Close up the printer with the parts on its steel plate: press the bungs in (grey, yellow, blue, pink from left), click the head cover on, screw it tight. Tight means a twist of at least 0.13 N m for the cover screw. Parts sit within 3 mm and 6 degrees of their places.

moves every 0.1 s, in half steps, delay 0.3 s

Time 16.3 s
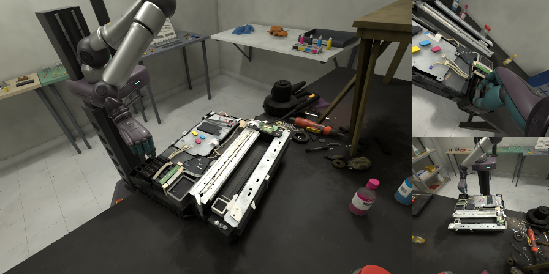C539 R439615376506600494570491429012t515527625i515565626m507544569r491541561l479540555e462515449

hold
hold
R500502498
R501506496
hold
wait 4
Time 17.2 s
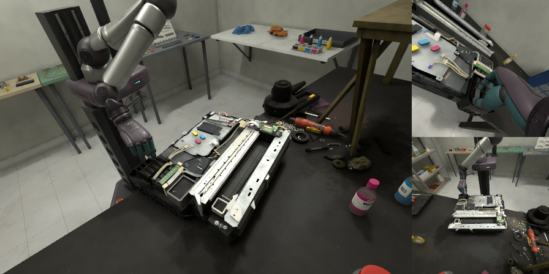C539 R440616375506600494570491429012t515527625i515565626m507544569r491541561l479540555e462516448

hold
hold
R500500502
hold
hold
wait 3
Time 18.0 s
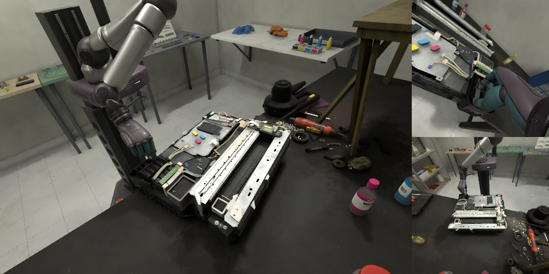C539 R440616375506600494570491429012t515527625i515565626m507544569r491541561l479540555e462516449

hold
hold
hold
hold
hold
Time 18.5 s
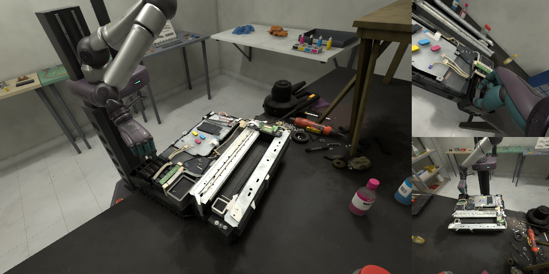C539 R440616375506600494570491429012t515527625i515565626m507544569r491541561l479540555e462516449

Rt499505498m500500499
hold
hold
hold
R496498499
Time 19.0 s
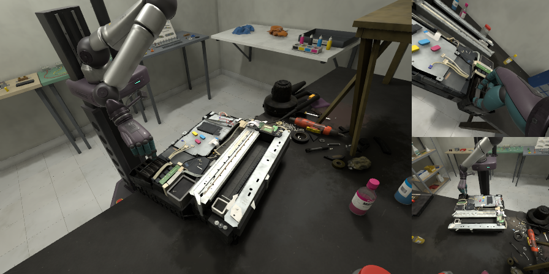C539 R440616375506600494570491429012t514527625i515565626m507544569r491541561l479540555e462516449

hold
hold
hold
R498494502500502500500
R498492502500506500500
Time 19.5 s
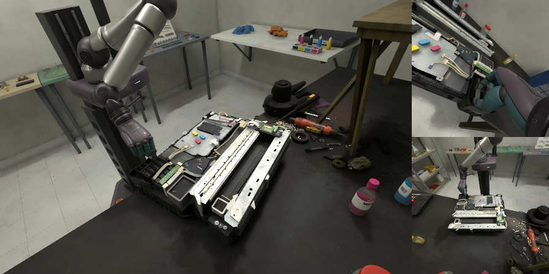C539 R440616375506600494570491429012t513527624i515566626m507544568r491541561l479540555e462516449

R498492502500508500500
R498496502500510500500
R498498500500512500500t501505499i501495498
R498498500500512500500
hold
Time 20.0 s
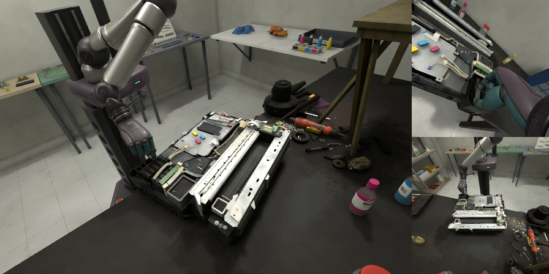C539 R440615376506600494569491428012t513527624i515566626m507544568r491541561l479540555e462515450

hold
hold
hold
hold
hold
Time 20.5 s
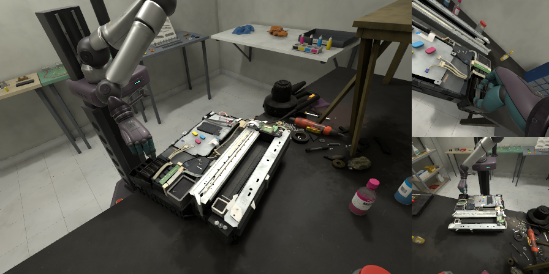C539 R440615376506600493564491424012t514527624i515565625m507544568r491541561l479540555e462514452

hold
R498502500
R498506500
hold
hold
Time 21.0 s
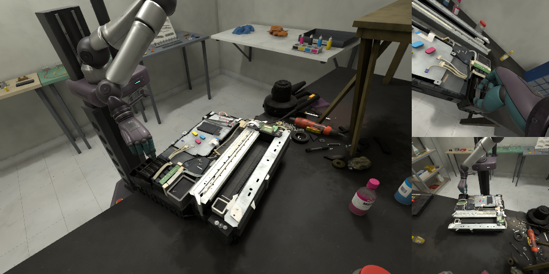C539 R440615376506600493564491424012t514527624i515565625m507544568r491541561l479540555e462514452

hold
Rt502505499
hold
hold
Rt500503500i500498500
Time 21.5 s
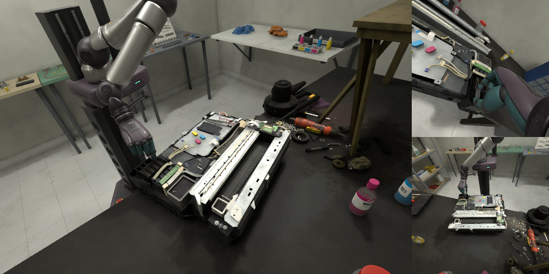C539 R440616376506600493564491424012t514527624i515565625m507544568r491541561l479540555e462515452

Rt499500500i500501500
Rt499498500i500502500
Rt499496500i500503500
hold
Rt500498500i500502500m500500501r500500501l500500501
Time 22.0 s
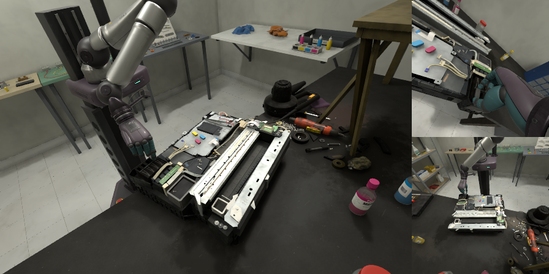C539 R440616376506600493564491424014t515527624i515567625m507544568r491541561l479540555e462515452

Ri500502500m500500502r500500502l500500502
Rm500499504l500499503
Rm499500505r500500502
Rt501499500r499500502l500499502
hold
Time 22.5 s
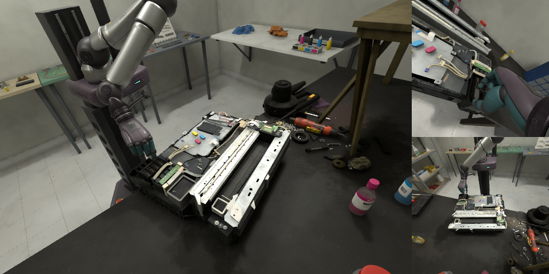C539 R440616376506600493564491424018t514523624i515570625m507544569r491541562l478540556e462515452

Rr500500502
Rl501500501
hold
Rr500500501
R498490502t500503500i500497500
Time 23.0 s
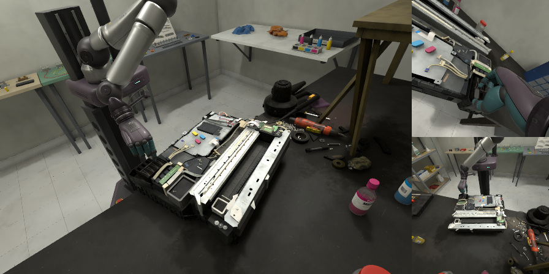C539 R440616376506600493564491424020t515523624i515571625m506543574r490541565l478539559e462515452

R498476502t500505499i500496499m500500498r500500498l500500498
R512468512500504500500t500503500i500497500m500500501r499500500l500500499
R540470532500508500500t500504499i500496499m500500499r500500498l500500498
R569478555500512500500t500501500i500499500m500500501r500500501l500500501
R590488572500516500500t500498500i500501500m500500501r500500501
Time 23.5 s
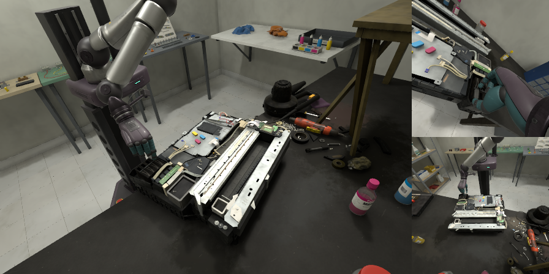C539 R440614376506600493564491424015t515526624i515568625m506543573r490541565l479539559e461513453

R599494580500518500500
R605498584500520500500
R607500585500520500500
R606506589500518500500
R596512585500514500500
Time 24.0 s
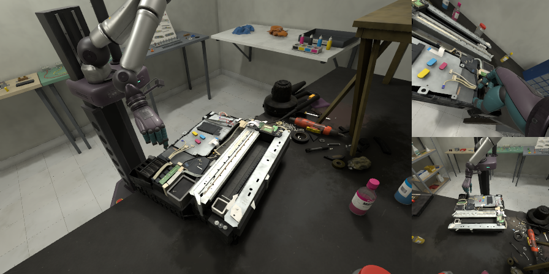C539 R452611385505600493558491419015t515526624i516568625m506543574r490540566l479539559e458507471

R581520579
R558520561500506500500
R535514540
hold
hold
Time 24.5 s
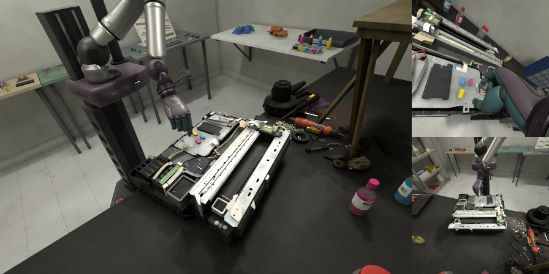C539 R473613403504600492548491413016t515525624i516569625m506543574r490540566l479539559e449503493

hold
hold
hold
hold
hold
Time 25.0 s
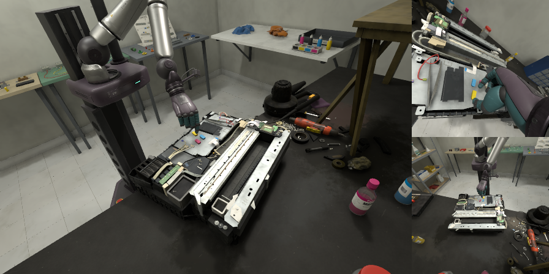C539 R476614406504600492547491412016t515525624i516569625m506543574r490540566l479539559e449504495

R496508499500496498500
R494518499500492498500
R494526499
R496528499500494500500
R496520499
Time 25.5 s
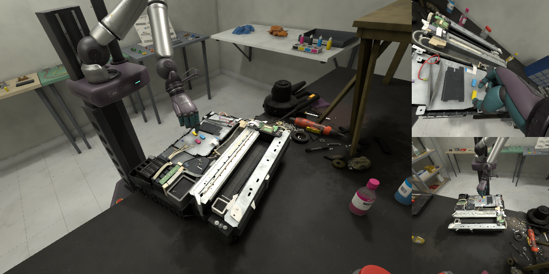C539 R476614406504600493548491412016t515525624i516569625m506543574r490540566l479539559e449504495

hold
hold
hold
hold
Rt500504500i500496500
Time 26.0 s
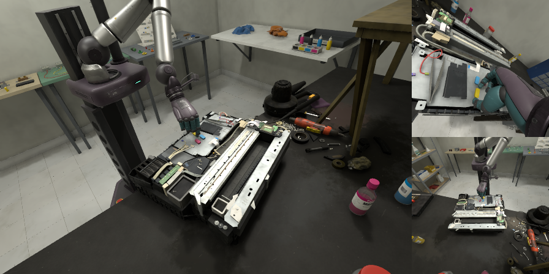C539 R476619406504600493551491414016t515525624i516569625m506543574r490540566l479539559e452511497

hold
hold
R498500500t499500500i499500500
Rt500503499i500497499m500500498r500500499l500500499
Rm500500497r500500497l500500498
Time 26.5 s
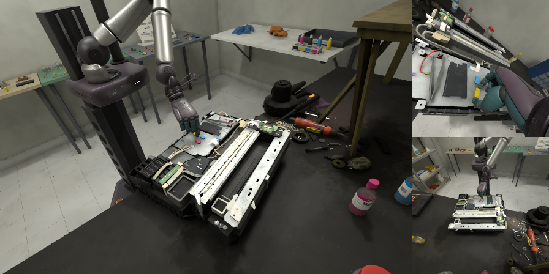C539 R476619406504600493551492414013t515527624i516567625m506543574r490540566l479539559e452511497

Ri500496499m500500497l501500497
Rm500500497r500500497
Rm500500497r500501498l501501498
Rr500501498
Rl500501499
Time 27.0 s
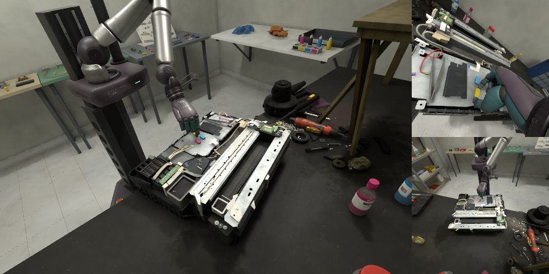C539 R476619406504600493551492414013t515527624i515566625m506543571r490540563l479539557e452511497

hold
hold
R498480500
R494462497
R478450485500496500500
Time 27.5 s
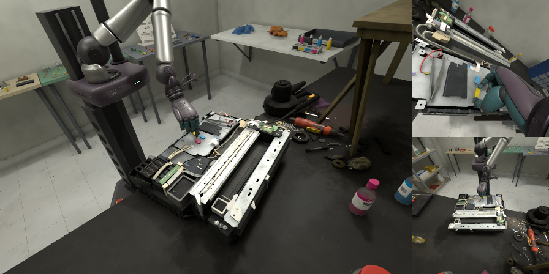C539 R476619406504600493551492414013t515527624i515566625m506543569r490541561l479540555e452511497

R456452467500490500500
R429466445500484500500
R410480428500480500500
R395490418500476500500
R390496413500474498500e560544380
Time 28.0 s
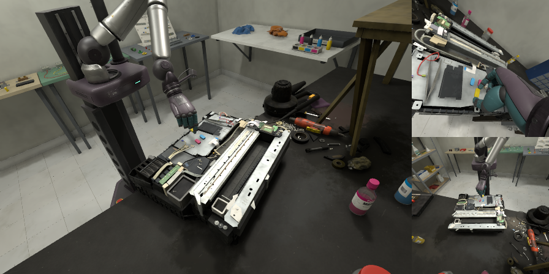C539 R474613405504600493552492415013t515527624i515566625m506543569r490541561l479540555e450505495

R386498410500474498500e554542352
R386498410500474498500
R390502411500476500500
R400506414500480500500
R418518427
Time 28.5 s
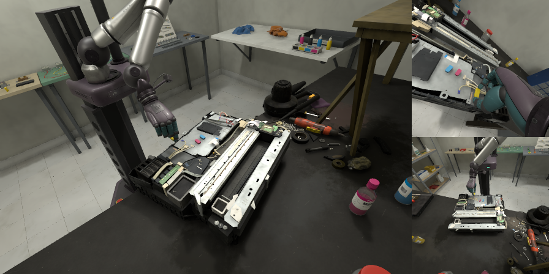C539 R454611388506600494566491425013t515527624i515566625m506543569r490541561l479540555e461512471

R440526444
R463524466
R480516483
hold
Rt499504500
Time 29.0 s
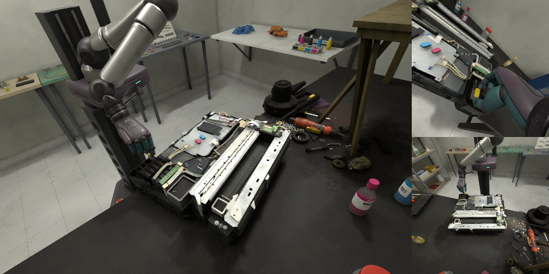C539 R438613374506600494573492432013t515527624i515566625m506543569r490541561l479540555e463518448

hold
hold
hold
hold
hold
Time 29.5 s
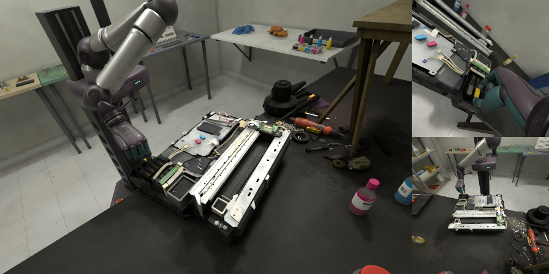C539 R436615372506600494573492432013t515527624i515566625m506543569r490541561l479540555e463520444

R500500500500502500500
R500502500500504500500
R500504500500506500500
R500504500500508498500
hold
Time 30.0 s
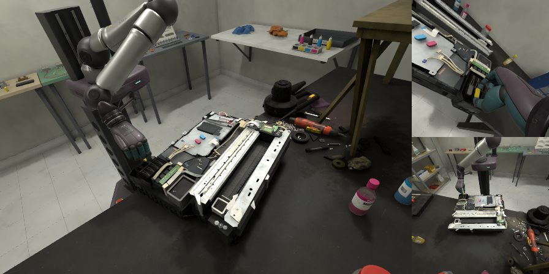C539 R436615372506600494573492432012t514527624i515566625m506543569r490541561l479540555e463520444

hold
R498500500500502500500
hold
hold
hold
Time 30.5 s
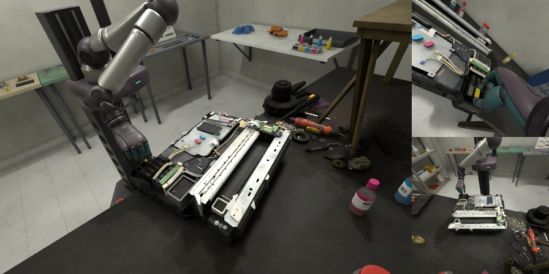C539 R437616372506600494570491429012t514527624i515566625m506543569r490541561l479540555e463520445

hold
R496498497
hold
hold
hold
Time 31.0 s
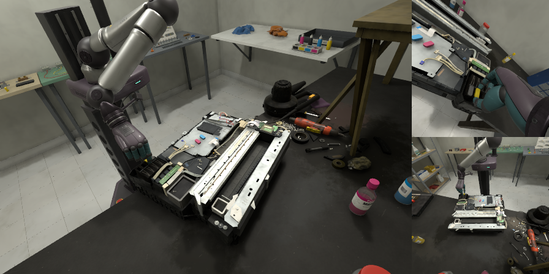C539 R437616372506600494570491429012t514527624i515566625m506543569r490541561l479540555e463520445

hold
R498500502
hold
hold
hold
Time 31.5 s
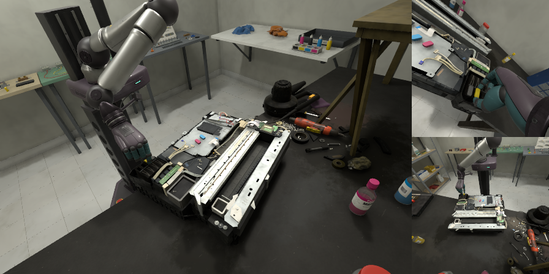C539 R437616371506600494570491429012t514527624i515566625m506543569r490541561l479540555e463520445

hold
hold
hold
hold
hold
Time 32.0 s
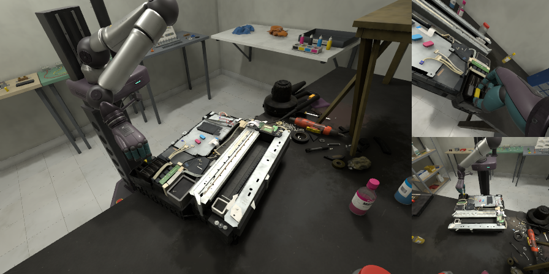C539 R437616372506600494570491429012t514527624i515566625m506543569r490541561l479540555e463521445

Rt500502500i500498500
Rt501500500i500499500
Rt500498500i500502500
Rt500496500i500504500
Ri500503500
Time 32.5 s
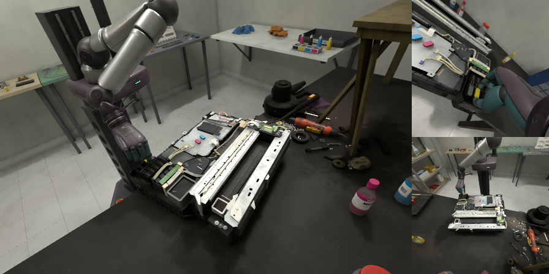C539 R437616372506600494570491429013t514527624i515566625m506543569r490541561l479540555e463521445

Rm500500501r500500501l500500501
Ri500501500m500500502r500500502l500500502
Rm500500504l500499503
Rm500500504r500500502
Rt501500500m500500502r500500502l500499502
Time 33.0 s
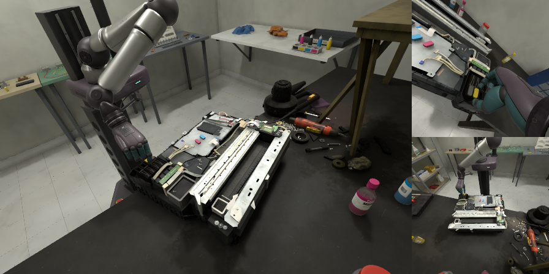C539 R437616372506600494570491429018t514523625i515570625m506543569r490541561l479540555e463521445

Rm500500502r500500502
hold
Rr500499501
Rm500501501r500499501
hold
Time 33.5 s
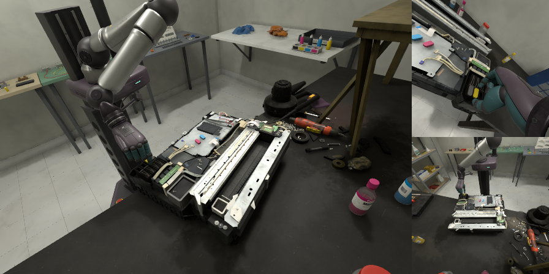C539 R437616372506600494570491429019t515523625i515571625m506543573r490541564l478539559e463521445

R498490500t500504499i500497499
R500472502t500505499i500496499m500500498r500500498l501500498
R520464513500502500500t500503500i500498500m500500499r499500500l501500500
R556468531500504500500t500502500i500498500m500500498r500500498l501500499
R594480550500508500500t500502500i500498500m500500497r500501498l500501498
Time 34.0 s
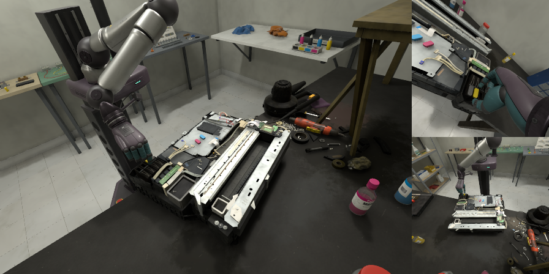C539 R437616372506600494570491429018t515524624i515570625m506544574r490540566l478539559e463520445

R620490562500510500500t500498500i500500501m500500502r500500501l500500501e495472645
R631496570500510500500m500500502
R637498573498510500500i500501500r500500502l500500502
R636500575498510500500m500500501r500500501l500500501
R634504577498510500500
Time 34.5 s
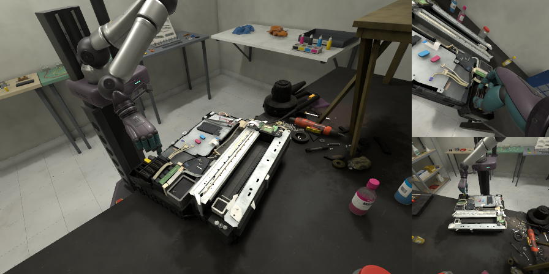C539 R450611379506600494567492426014t515527624i515568625m506543572r490540564l479539558e462513466

R624508577500510498500
R606518577
R575522564
R544516543
R519508521
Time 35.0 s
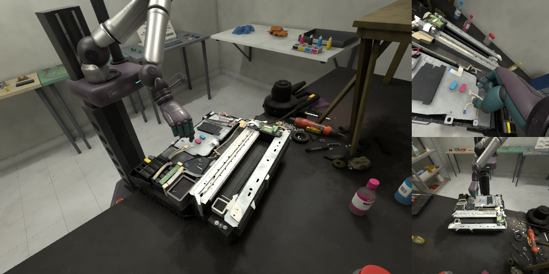C539 R476612393505600493562491422015t515525624i515568625m506543574r490540566l478539560e456509486

R505502507500500500500
hold
hold
hold
hold
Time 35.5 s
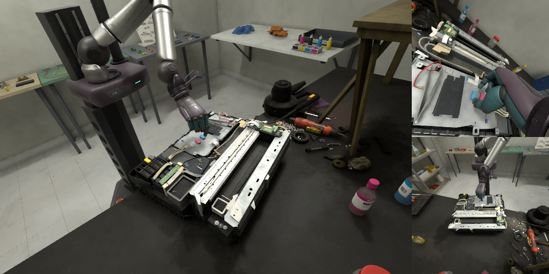C539 R484614400506600493561491421015t515525624i515568625m506543574r490540566l478539560e455510491

hold
hold
R496516501
R496532501
R496532501
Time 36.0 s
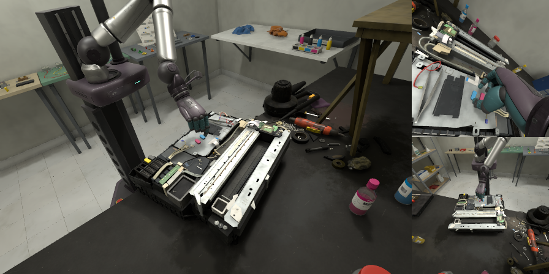C539 R484614400505600493561491421015t515525624i515568625m506543574r490540566l478539560e455510491

R498520502
hold
R496502499
hold
hold
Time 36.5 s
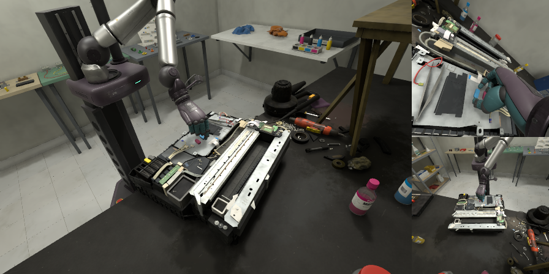C539 R484618400505600493561491421015t515525624i515568625m506543574r490540566l478539560e457515492

Rt500504500i500496500
hold
hold
Rt500501500i500499500
Rt500503499i500497499m500500498r500500498l501500498
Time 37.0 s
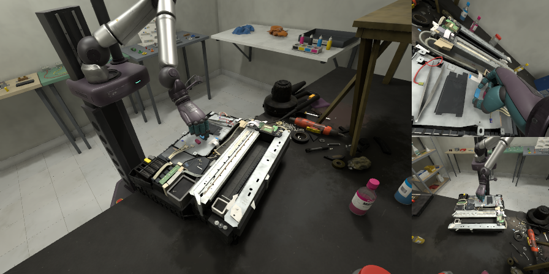C539 R483619400505600493561491421014t515526624i515567625m506543574r490540566l478539560e457515492

Rt500505499i500496499m500500497r500500497
Rm500500497l501500497
Rm500500497r500500497
Rm500500497l500501498
Rr500501498
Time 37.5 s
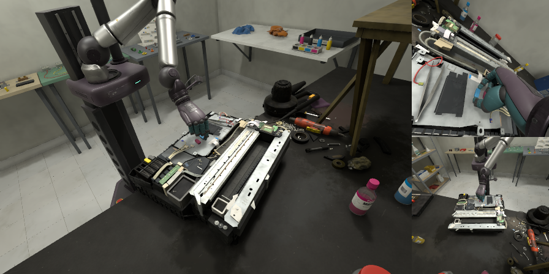C539 R483619400505600493561491421012t515527624i515566625m507543572r490540564l479539558e457515492

hold
R498496500
R498478500e487470494
R492460497e477450489
R468450483500496500500e481450479
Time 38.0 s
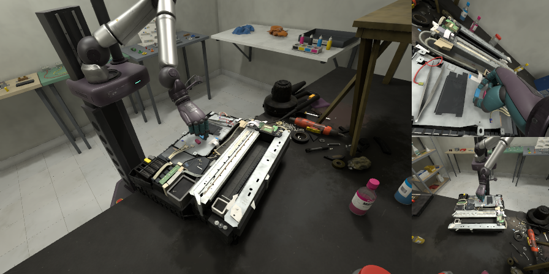C539 R483619400505600493561491421012t515528624i515566625m507543569r490541561l479540555e457515492

R438454466500490500500e493466469
R405468447500486500500e514494449
R382482434500482500500
R369490428500480500500
R366496425500478500500
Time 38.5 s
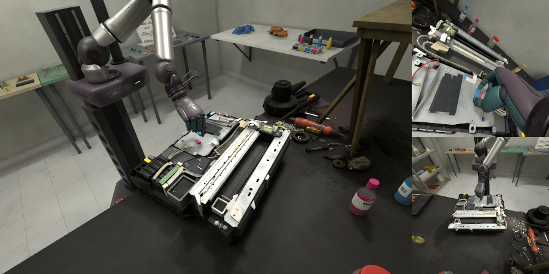C539 R480613398505600493563491422012t515528624i515566625m507543569r490541561l479540555e455509489

R362498425500478500500
R362498423500478498500
R366502421500480498500
R376506423500484498500
R401518433
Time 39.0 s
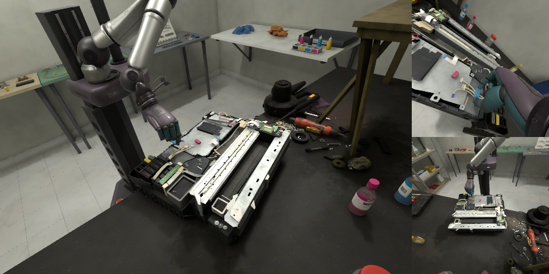C539 R457611385506600494572491431012t515528624i515566625m507543569r490541561l479540555e461513471

R429528445502494500500
R459526465
R479518481
hold
hold
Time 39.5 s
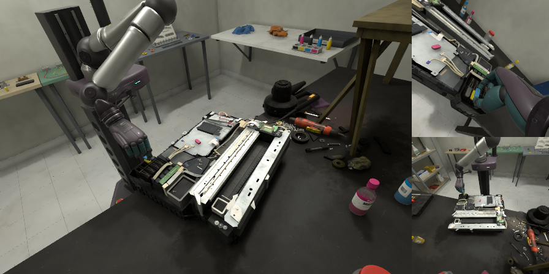C539 R435613370507600495579491439012t515528624i515566625m507543569r490541561l479540555e461521438

hold
hold
hold
hold
hold
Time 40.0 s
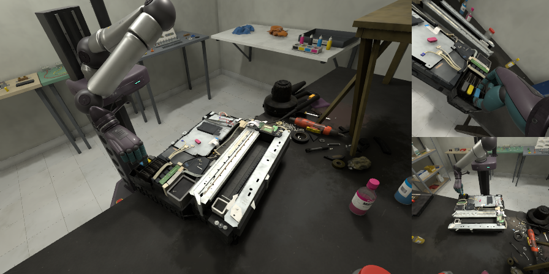C539 R434615368507600495579492439012t515528624i515566625m507543569r490541561l479540555e461522436

R498500502
R498502502498502500500
hold
hold
hold
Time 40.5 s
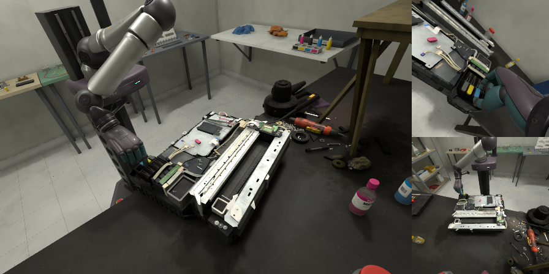C539 R434615368507600495579492439012t515528624i515566625m507543569r490541561l479540555e461522436

hold
R498500500
hold
hold
R498502500
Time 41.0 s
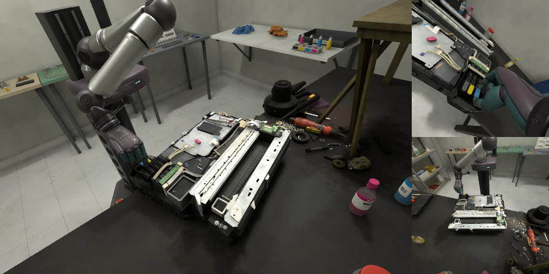C539 R434615368507600494578491439012t515528624i515566625m507543569r490541561l479540555e461522437

hold
hold
hold
hold
hold
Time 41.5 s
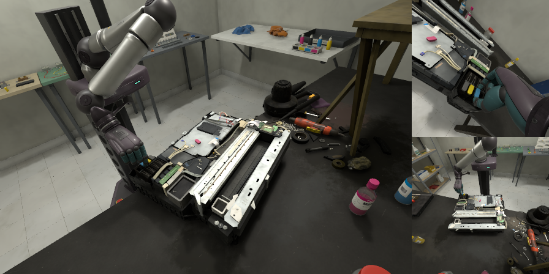C539 R434616368507600494578491439012t515528624i515566625m507543569r490541561l479540555e462523436

R498498502
hold
hold
hold
hold
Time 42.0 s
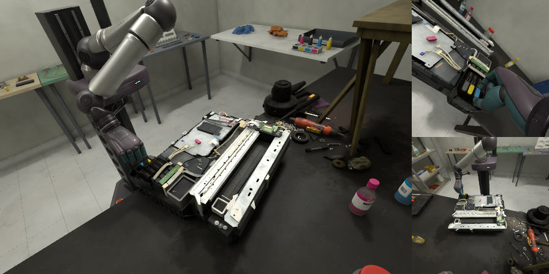C539 R434616368507600494578491439012t515528624i515566625m507543569r490541561l479540555e462523436

hold
hold
hold
hold
hold
